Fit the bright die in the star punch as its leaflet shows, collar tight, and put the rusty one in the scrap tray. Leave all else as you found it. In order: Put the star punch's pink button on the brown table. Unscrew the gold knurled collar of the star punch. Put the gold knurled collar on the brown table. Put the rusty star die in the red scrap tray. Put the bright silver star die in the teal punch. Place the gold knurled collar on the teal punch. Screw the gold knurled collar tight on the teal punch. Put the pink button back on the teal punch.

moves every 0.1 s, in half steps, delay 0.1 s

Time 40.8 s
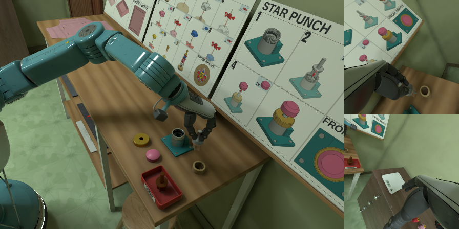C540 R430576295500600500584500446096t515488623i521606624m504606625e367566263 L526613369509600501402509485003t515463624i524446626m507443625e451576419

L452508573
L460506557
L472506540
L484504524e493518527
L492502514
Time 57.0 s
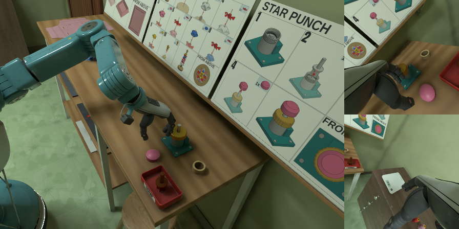C540 R430576295500600500584500446096t515488623i521606624m504606625e367566263 L499628384501600500409501458051t515489624i524423625m506423625e445582440

L561506524500492503500i501491500m501496500
L568506486500494500500i502488500
L562502455500496500500i503489500e530490436
L541500434500498500500i503497500e531490426
L516500428500496500500i503501501e521484431
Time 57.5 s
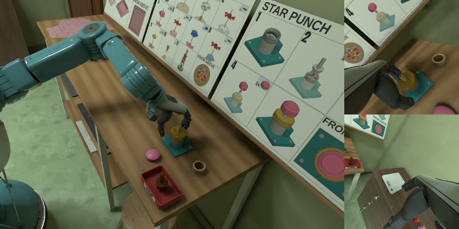C540 R430576295500600500584500446096t515488623i521606624m504606625e368566263 L511629388500600500412500453058t515489624i522413625m506418625e448582435

L489500432499496499500i500504501m501505500e513486448
L463502446499496499500i499505500m500509499e507490467
L445502476500494500500m499511499
L436500504500494500500m499510499
L441500537500494500500
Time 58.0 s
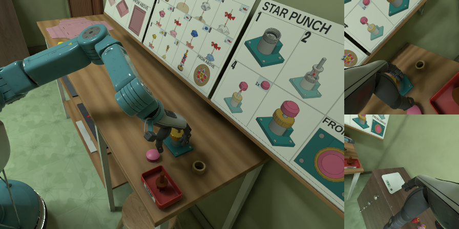C540 R430576295500600500584500446096t515488623i521606624m504606625e367566263 L509629372501600500414501450058t515489624i524417625m508416625e451579424

L453504561499492501500m498502500
L477506576500492503500
L503504579500492503500m498497501
L542502571500492503500m500496501
L575502550500494503500i501496500m500496500
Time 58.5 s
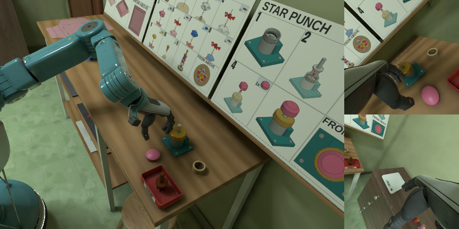C540 R430576295500600500584500446096t515488623i521606624m504606625e367566263 L499629386501600500416501445052t515489624i523421625m506422625e446582439

L578502501501494501500m501497500
L567500456501494499500
L557500429501494499500
L545500421i500501500e528494404
L501500419499496499500e518500431
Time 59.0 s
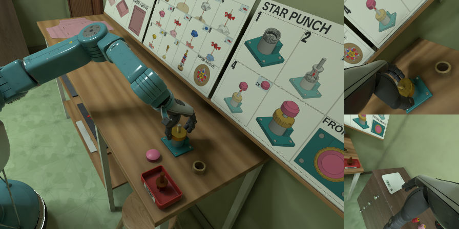C540 R430576295500600500584500446096t515488623i521606624m504606625e367566263 L517629384499600500420500440056t515489624i524417625m506418625e451580426

L459500425499494499500e507494456
L460498455e499490482
L483500483
hold
hold
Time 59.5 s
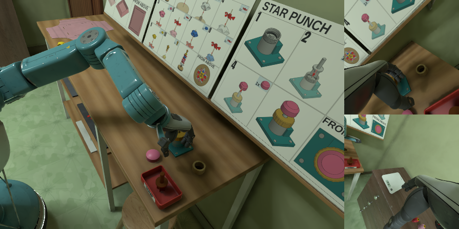C540 R430576295500600500584500446096t515488623i521606624m504606625e367566263 L513629370500600500422500438056t515489624i524418625m506418625e453579415

L467498507500498500500
L438500517500496500500
L432500537500494500500
L443504559501492501500
L466508576500492503500m498497501
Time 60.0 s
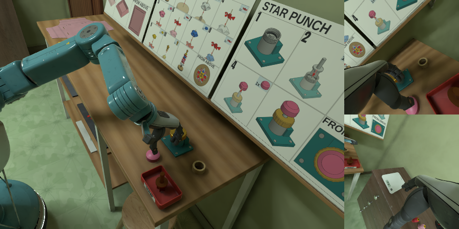C540 R430576294500600500584500446096t515488623i521606624m504606625e367566263 L504629372501600500423501437055t515489624i524418625m508420625e451577422

L493506578500494503500
L535502575500494503500i500496500
L569502558501494501500i500496501
L578500513500494500500
L566498470500494500500
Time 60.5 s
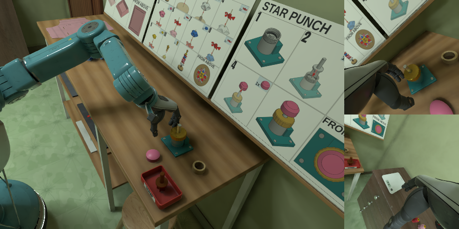C540 R430576295500600500584500446096t515488623i521606624m504606625e368566263 L506629391500600500426500432056t515489624i524418625m506417626e447581435

L540498466
L516500484
hold
Lt500497500i500502499m500503499
Lt500495500i500504499m500505499
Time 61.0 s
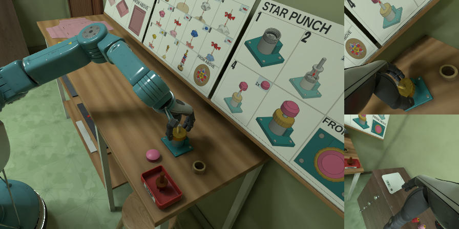C540 R430576295500600500584500446096t515488623i521606624m504606625e367566263 L516629386500600500428500430057t515489624i524417626m506417626e451579426

Li500505500m500505500
Lt500495500i500505500m500505500
Lt500501500i500505500m500504500
Li500505500m500505500
Lt500496500i500501500m500501500
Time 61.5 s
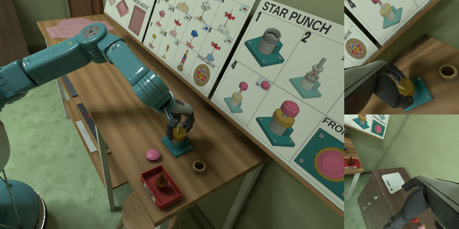C540 R430576295500600500584500446096t515488623i521606624m504606625e367566263 L516629386500600500428500430048t515486624i524423625m506424625e451579426

Lt501485498i499504499m500504499
L499500499500506500500t501476496i499508499m500508498e501508507
L500500500500536500500t501475495i499511498m500510497
L501500501500568500500t501475495i499513498m500512497
L501500501500586500500
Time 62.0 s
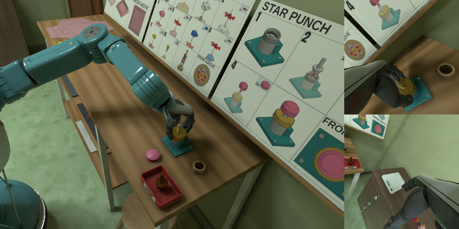C540 R430576295500600500584500446096t515488623i521606624m504606625e367566263 L515629386500600500421500438044t516484624i524424625m506425625e450581429

L501500499500584500500
L501500499500554500500t496475495
hold
L500498497t493475494m501509497
hold
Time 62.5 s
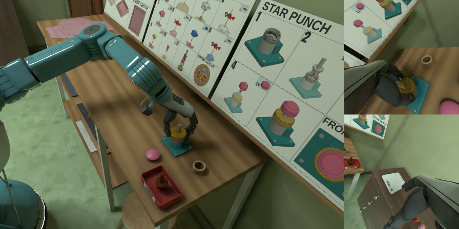C540 R430576295500600500584500446096t515488623i521606624m504606625e367566263 L516629387500600500401500486043t521484625i524424625m505427625e446585441

L500500497500508500500t491475494
L500500497500540500500
L500500497500566500500
L500498497499554499500t490476494
hold
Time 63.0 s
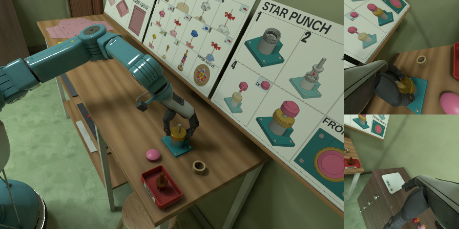C540 R430576295500600500584500446096t515488623i521606624m504606625e367566263 L516629386500600500401500511043t521483625i524425625m505426625e444588445

Lt487476494m501511497
hold
Lt495483497i500509499m501508498
Lt496494499i500503499m501503499
Lt500501500i500499500m500499500
Lt499501500i500499500
Lt498502500i500498500m500498500
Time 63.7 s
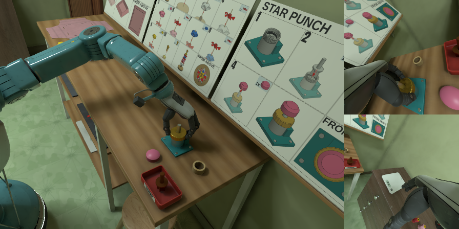C540 R430576295500600500584500446096t515488623i521606624m504606625e367566263 L516629386501600500402501520045t524484624i524423625m505425625e444589447

L500500500t498502500i500498500m500498500
Lt497505500i500495500m500494500
Lt494506500i500495500m501493500
Lt494504500m501495500
Lt495501500
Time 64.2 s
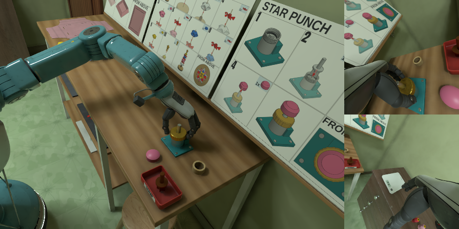C540 R430576295500600500584500446096t515488623i521606624m504606625e367566263 L516629386501600500402501520053t522488624i524419626m505420625e444589447

L500498500
L500484500t498499500
L499464499
L496440496e501484490
L486428489500498500500
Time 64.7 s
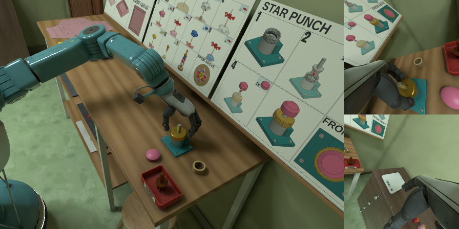C540 R430576295500600500584500446096t515488623i521606624m504606625e367566263 L516626386500600500402500521058t516490624i524417625m506417625e443587446

L459452467501494501500
L434486448501488501500
L427518441500486500500
L434536445500488500500
L456550465
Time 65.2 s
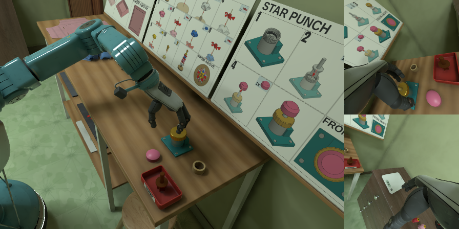C540 R430576295500600500584500446096t515488623i521606624m504606625e367566263 L504617377500600500401500513058t515490624i524417625m506417625e443582443

L477554483
L492542494499500501500
L499526499
L500514500
hold
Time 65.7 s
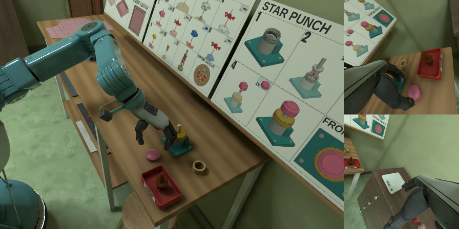C540 R430576295500600500584500446096t515488623i521606624m504606625e367566263 L497628372500600500401500511058t515490624i524417625m506417625e444583442

hold
L500500500
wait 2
L500510500t500499500m500501500
L499522499t500495500i500502500m500503500e504512501
L499536499t500498500m500502500e506520503
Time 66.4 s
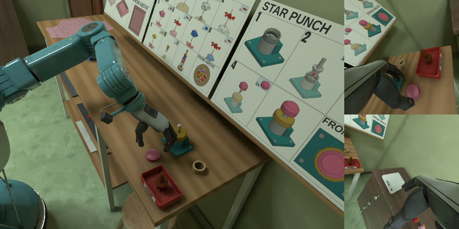C540 R430576295500600500584500446096t515488623i521606624m504606625e367566263 L497630372500600500401500511058t515490624i524417625m506417625e444584443

L497542500t500497500
L499540501t500494500i500504500m500503500
L500528500t500499500i500501500m500501500
L500516500t500501500i500501500
hold
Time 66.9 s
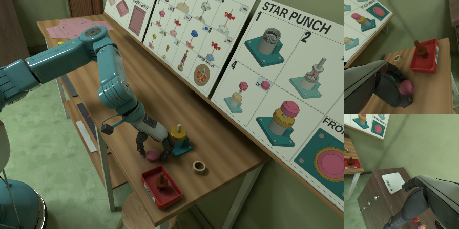C540 R430576295500600500584500446096t515488623i521606624m504606625e368566263 L497639372500600500401500511049t516484625i524420625m506421625e446588443

hold
Lt500497500i500503500m500503500
Lt500495500i500505500m500505500
Li500505500
Lt500496500i500505500m500505500
Lt500496500i500505500m500505500
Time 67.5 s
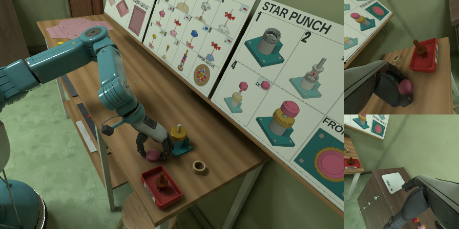C540 R430576295500600500584500446096t515488623i521606624m504606625e368566263 L497640372500600500401500511043t515482625i524425626m506425625e446588443

Lt500496500i500505500m500505500
Lt500496500i500505500m501505500
Lt500499500i500501500m501500500
Lt500494499i500502499m500501499
Lt500490498i499504499m500503499
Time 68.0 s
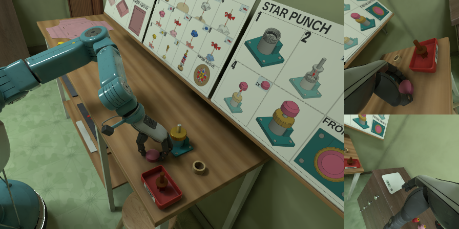C540 R430576295500600500584500446096t515488623i521606624m504606625e368566263 L497640372500600500401500511037t515481625i524429626m507429626e446588443

Lt501489498m499505499
Li499506499m500506499
Lt501490498
hold
Lm500505498
L500498500
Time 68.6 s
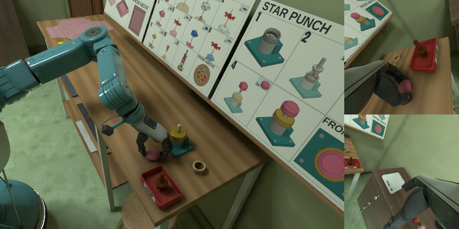C540 R430576295500600500584500446096t515488623i521606624m504606625e368566263 L497640372500600500401500511035t516479624i524429625m506429626e446588443

L500484500
L500462500
L500436500
L501416501
L511408508
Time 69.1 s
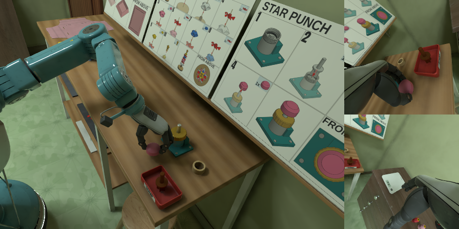C540 R430576295500600500584500446096t515488623i521606624m504606625e368566263 L497630372500600500401500511035t516479624i524429625m506429625e445586443

L525414520
L549444538
L568478554
L568500554
L554504542e506516503
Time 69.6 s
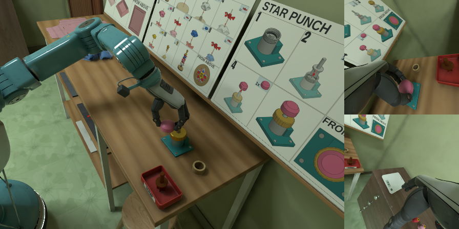C540 R430576295500600500584500446096t515488623i521606624m504606625e368566263 L508615381500600500401500511035t516479624i524429625m506429625e443581443

L534502528
L520502517
L511500508
hold
hold
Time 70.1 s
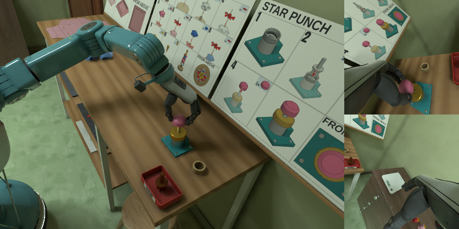C540 R430576295500600500584500446096t515488623i521606624m504606625e368566263 L515616386500600500401500511035t516479624i524429625m506429625e444583443

L500500500
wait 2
L500508500
L500516500
L500522500
L500522500
L500518500
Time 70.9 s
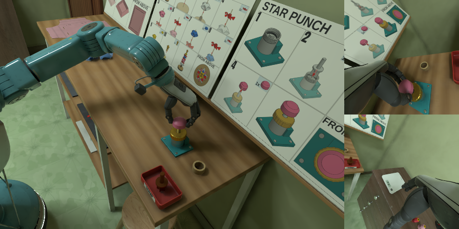C540 R430576295500600500584500446096t515488623i521606624m504606625e368566263 L516618386500600500401500511035t516479624i524429625m506429625e444584444

L500512500
L500508500
hold
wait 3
Lt500495499i500503499m500503499
Lt500500501i500501500m500501500
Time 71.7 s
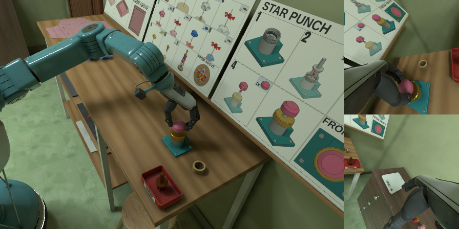C540 R430576295500600500584500446096t515488623i521606624m504606625e368566263 L516621386500600500401500511035t516479624i524429625m506429625e444585444

Lt500501500i500499500m500499500
Lt500501500i500498500m500498500
Lt500502499i500497500m500497500
L500502500t500503500i500497500m500497500
Lt500507500i500493500m500493500
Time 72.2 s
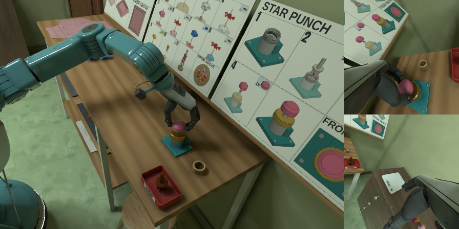C540 R430576295500600500584500446096t515488623i521606624m504606625e368566263 L516622386500600500401500511039t515481624i524427625m506427625e444585444

Lt500505500
Lm500495500
hold
hold
hold
L500490500t500505500i500495500m500495500
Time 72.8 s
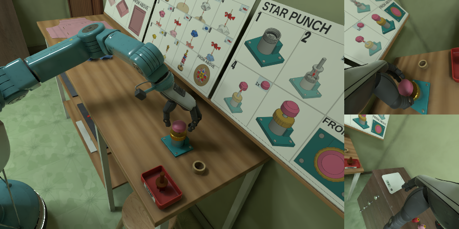C540 R430576295500600500584500446096t515488623i521606624m504606625e368566263 L516622386500600500401500511052t515487624i524420625m506420625e444586444

L500474500t500510500i500489500m500489500
L496452496t500515500i500485500m500485500
L489430492t500516500i500483500m500483500
L469426480t500517499i500485499m500483500
L443436463
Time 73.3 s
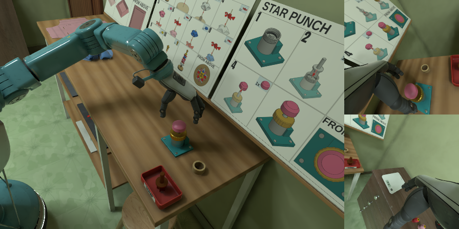C540 R430576295500600500584500446096t515488623i521606624m504606625e368566263 L514610385500600500401500511087t515503624i524401626m506402625e444582442

L429448452i500495499
L424454449e494472486
L431458453
L442466462
L459476473
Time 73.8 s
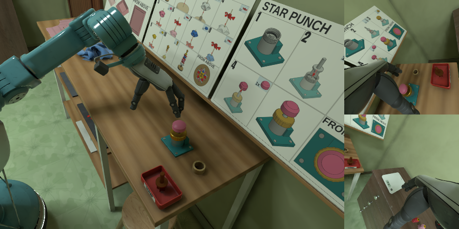C540 R430576295500600500584500446096t515488623i521606624m504606625e367566263 L496597373501600500401501511096t515512623i524394624m507393625e441574439

L475486483
L487492490
L493496496
L497498497
hold
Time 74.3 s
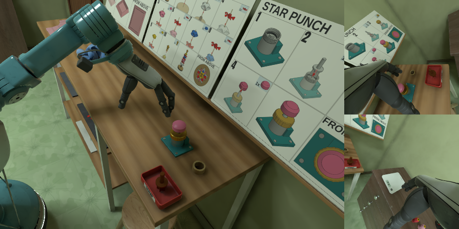C540 R430576295500600500584500446096t515488623i521606624m504606625e367566263 L491594370500600500401500511096t515512623i524394624m507393625e440570437

L500500500
hold
hold
hold
hold
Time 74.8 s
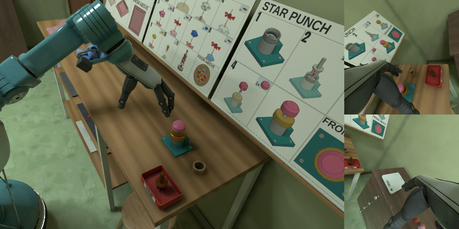C540 R430576295500600500584500446096t515488623i521606624m504606625e367566263 L490594370500600500401500511096t515512623i524394624m507393625e440570437

hold
hold
